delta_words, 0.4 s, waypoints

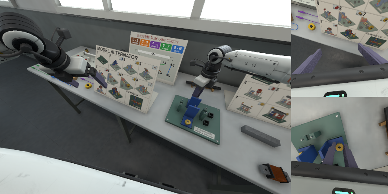R 289 433 375, 0 100 0, 79 0 61, 26. L -258 303 345, 2 91 42, 100 0 -4, 128. Base. Head 12 48. Camera 495, 0 75 66, 100 0 0

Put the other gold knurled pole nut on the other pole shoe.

R right 1 down 8 tipaway 0 close 26 B500500500
